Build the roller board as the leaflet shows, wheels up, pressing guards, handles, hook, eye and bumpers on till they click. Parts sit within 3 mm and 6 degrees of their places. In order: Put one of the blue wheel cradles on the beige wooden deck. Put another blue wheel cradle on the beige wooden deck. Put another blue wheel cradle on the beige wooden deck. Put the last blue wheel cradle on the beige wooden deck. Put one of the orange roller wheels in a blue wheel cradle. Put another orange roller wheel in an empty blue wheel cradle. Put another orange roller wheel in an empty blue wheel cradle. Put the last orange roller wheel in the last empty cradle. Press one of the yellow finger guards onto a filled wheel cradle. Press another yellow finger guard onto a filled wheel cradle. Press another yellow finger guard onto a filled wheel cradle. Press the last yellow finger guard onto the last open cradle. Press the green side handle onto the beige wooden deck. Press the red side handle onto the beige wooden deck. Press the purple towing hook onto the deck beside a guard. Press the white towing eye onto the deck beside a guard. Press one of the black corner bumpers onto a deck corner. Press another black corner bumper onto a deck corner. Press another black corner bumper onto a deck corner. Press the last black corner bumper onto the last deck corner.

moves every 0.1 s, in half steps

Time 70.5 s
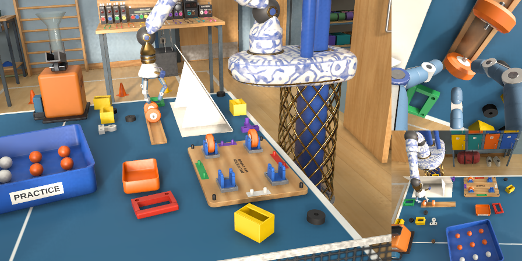C522 R448617646500600501402500481045t500469647i526515647m473515647e502495658

R501528502
R501520502
R500510500
hold
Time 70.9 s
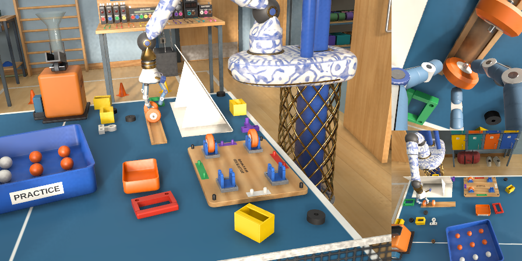C522 R448622646500600501402500481045t500469647i526515647m473515647e500498657

R500500500
hold
Ri492495500m509495500
Ri493496502m507496502
Ri493496502m507496502
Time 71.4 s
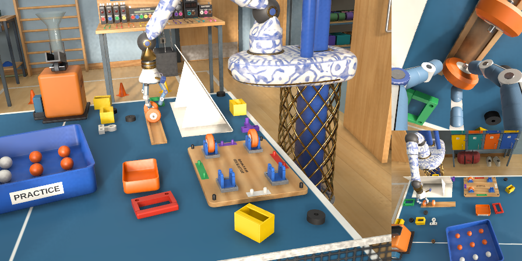C522 R448622646500600501402500481038t500469647i522512648m478512648e500498657

Ri491495500m509495500
Ri490494498m510494498
hold
Ri488494496m512495496
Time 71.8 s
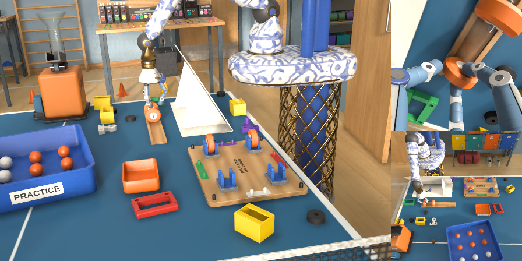C522 R448622646500600501402500481028t500469647i516508649m484507649e500498657

Ri487495496m512496495
Ri488496496m512497495
Ri488498496
hold
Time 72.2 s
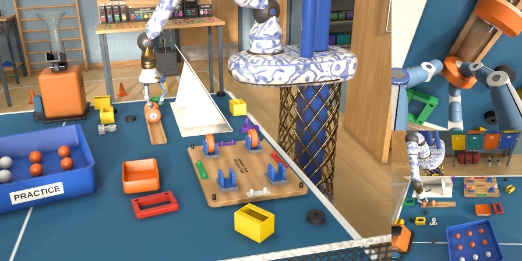C522 R448622646500600501402500481026t500470647i515506649m484506649e500498657

hold
R501476502
R500450500
R500424500
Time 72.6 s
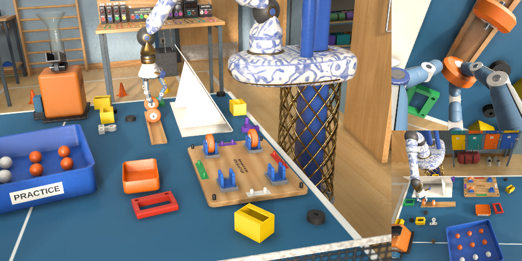C522 R448617646500600501402500481027t500469647i515506649m484506649e502494658

R500414500
R500422500
R500444500
R500470500
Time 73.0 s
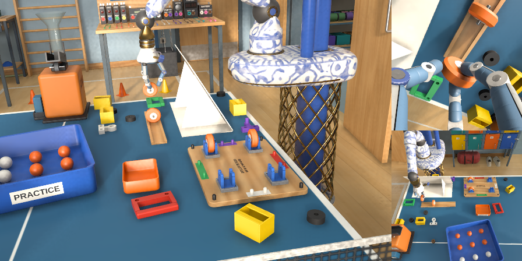C522 R448600646500600501402500481027t500470647i515506649m484506649e508485660

hold
hold
hold
B500501500
B500505500
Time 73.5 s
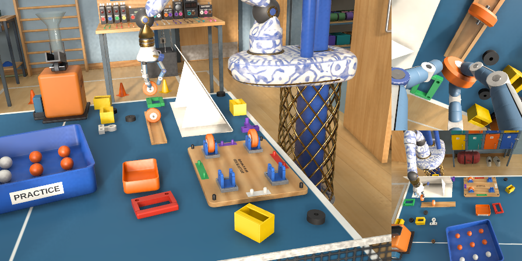C522 R448600646500600501402500481027t500470647i515506649m484506649e509485660

B499511500
B499517500
B498523500
B498528500
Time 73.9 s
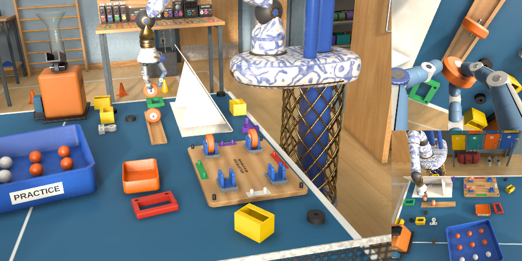C522 R450600638500600501402500481027t500470647i515506649m484506649e510485653

B497533500
B497537500
B497541500
B497545500
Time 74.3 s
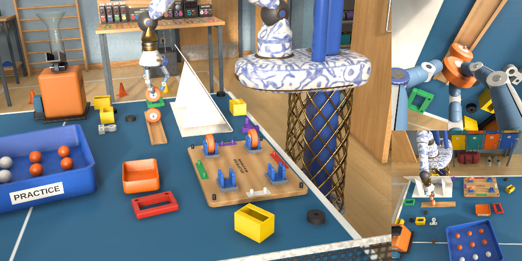C522 R454600622500600501402500481027t500470647i515506649m484506649e514485638

R500500500 B497548501
B496550501
B496552500
B496553500
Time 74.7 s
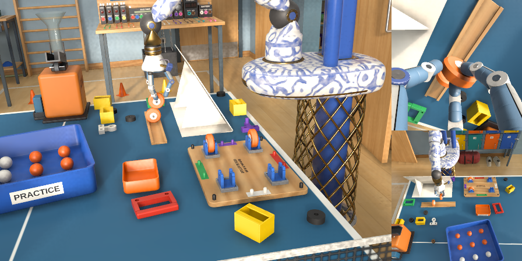C522 R459600601500600501402500481027t500470647i515506649m484506649e519485617

B496553500
B496553500
B496553500
B497551500
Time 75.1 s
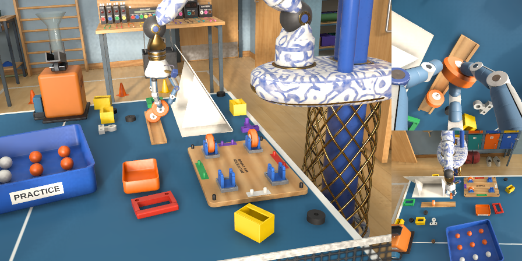C522 R465600579500600501402500481027t500470647i515506649m484506649e525485595

B497549500
B497546500
B496543500
B497539501
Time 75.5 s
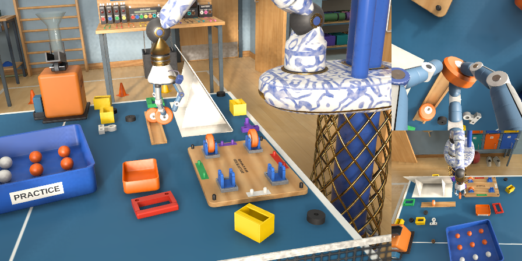C522 R470600560500600501402500481027t500470647i515506649m484506649e530485576

B497535501
B498530500
B498525500
B499519500
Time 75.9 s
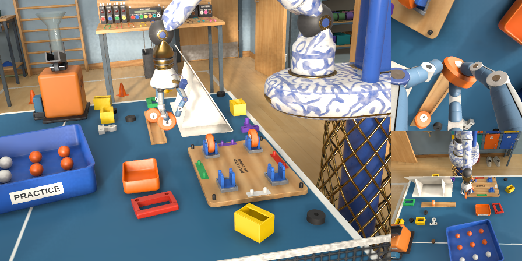C522 R472600549500600501402500481027t500470647i515506649m484506649e533485562

B499513500
B500508500
hold
hold
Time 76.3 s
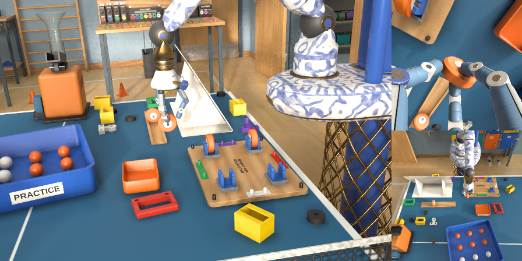C522 R473600545500600501402500481027t500470647i515506649m484506649e534485559

hold
hold
hold
R517498476500486500500
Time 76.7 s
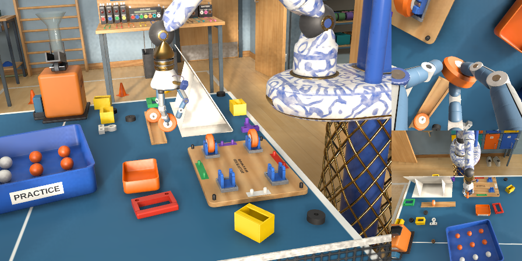C522 R473600545500600501402500481027t500470647i515506649m484506649e534485559

R538496450500470500500
R557494427500450500500
R563492416500434500500
R565492414499426498500
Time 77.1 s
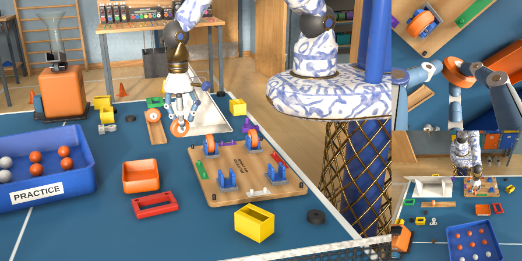C522 R486599529499600501418500443027t500470647i515506649m484506649e539481555

R563494416499424498500
R561494419499424498500
R560494421499424498500
R561494419499424498500
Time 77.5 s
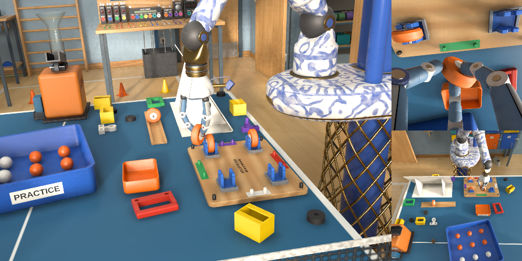C522 R498598514500600500456500410027t500470647i515506649m484506649e544479551

R562498417500424500500
R566506412500428500500
R565518414500436500500
R549532437499456498500
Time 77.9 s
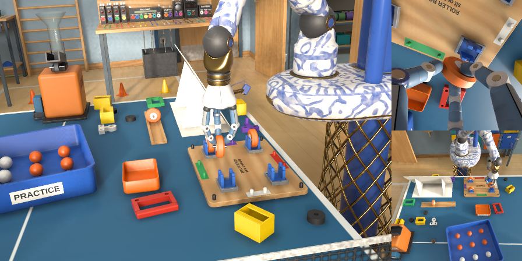C522 R512600496499600500507501400027t500470647i515506649m484506649e546481544

R528540464499478498500
R510528486
R502510496498498501500
hold
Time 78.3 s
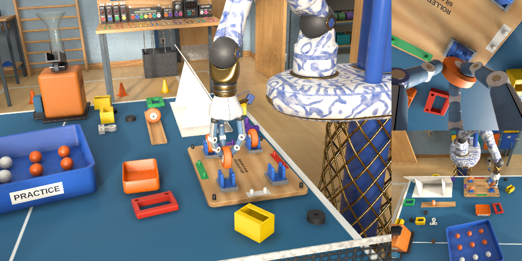C522 R515605491499600500518500402027t500470647i515506649m484506649e545485540

hold
hold
hold
R499506498501500494500
R497516495502500492500
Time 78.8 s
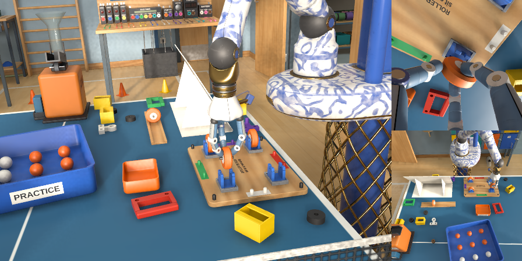C522 R515606491502600500518500402027t500470647i515506649m484506649e544485540

R496528498501500494500
R500536500
R500536500
R500532500
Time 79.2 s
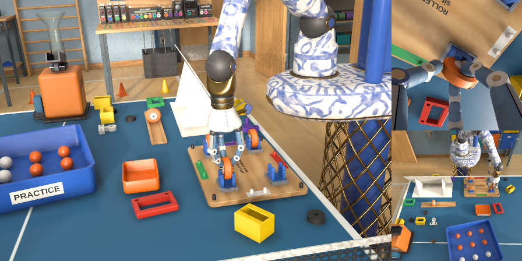C522 R515614490503600501518500402027t500470647i515506649m484506649e541491538

R500526500500500500500
R501520502
hold
R500502500
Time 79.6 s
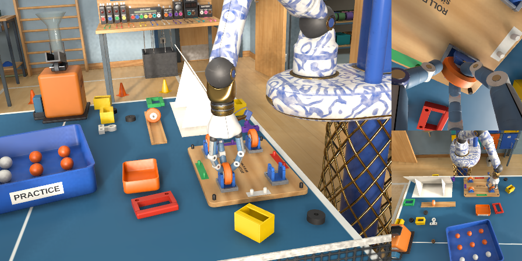C522 R515617490504600501518500402026t500470647i515506649m484506649e540493536

hold
hold
Ri491499497m509499497
Ri497500499m503500499
Ri501500500m499500500
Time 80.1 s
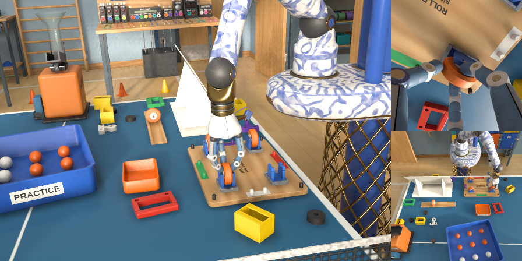C522 R515617490504600501518500402027t500470647i516506649m484506649e540493536

Rt500498500i501501500m499501500
Rt500497500i501501500m499501500
R500496500t500497500i502502500m498502500
R498472504t500495500i505504499m495504499
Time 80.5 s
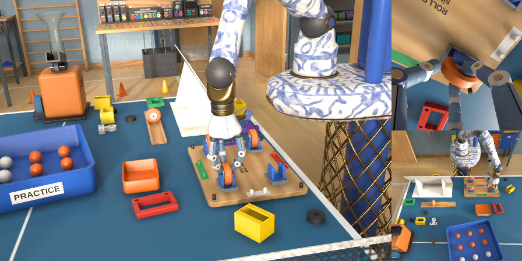C522 R515617490504600501518500402032t500467647i518507649m482507649e540493536

R495450513500504500500t500494500i509507498m491508498
R480450545500512500500t500497500i509507498
R465464580500520500500t500501500i506505499m495505499
R456480598500526500500t500503499i502503499
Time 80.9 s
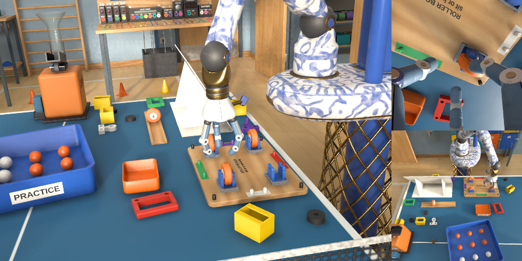C522 R511608499503600500510500400049t500463647i526514647m474514647e541485544

R455494604503530501500t500504500m500501500
R455500604503532501500t500504500
R455502604503534501500t500505500
R453502605501536502500
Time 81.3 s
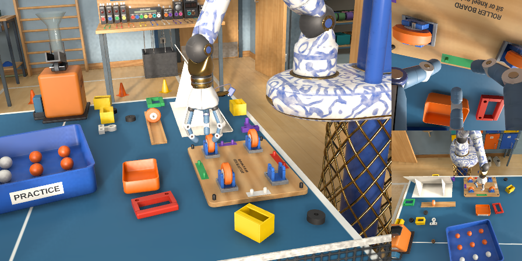C522 R502607518503600500489501401046t500467647i526515647m474515647e538482555

R455502604501536502500
R455502601503538501500
R455502601503538501500
R457502600501538502500
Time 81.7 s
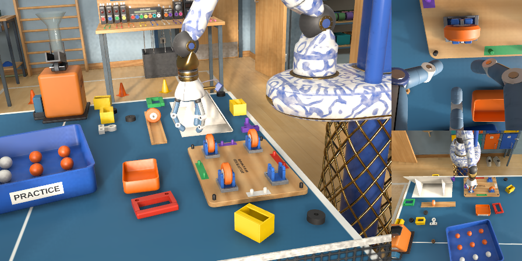C522 R492608541502600501462501407045t500470647i526515647m474515647e535482565

R457502600501538502500
R456502598501540502500
R456502598501540502500
R456502598501538502500
